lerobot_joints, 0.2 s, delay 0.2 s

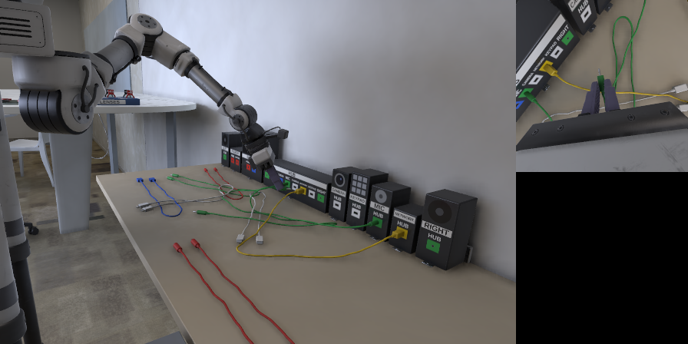R joints -47 124 122 114 -102 -22 -20, 778 -55 99, 39 -31 -86, -62 -79 0, 10. Torso joints 621. Base. Camera 211 -796 380, 53 81 -25, 84 -54 4
{"j1.pos": -47.4, "j2.pos": 123.7, "j3.pos": 121.9, "j4.pos": 114.0, "j5.pos": -102.3, "j6.pos": -21.6, "j7.pos": -20.0, "grip.pos": 9, "t1.pos": 621.2, "forward.pos": 0.0, "left.pos": 0.0, "turn_left.pos": 0.0}

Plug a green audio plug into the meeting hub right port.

{"j1.pos": -41.5, "j2.pos": 116.5, "j3.pos": 116.9, "j4.pos": 111.6, "j5.pos": -73.7, "j6.pos": -41.2, "j7.pos": -70.7, "grip.pos": 0, "t1.pos": 620.7, "forward.pos": 0.1, "left.pos": 0.0, "turn_left.pos": 0.0}
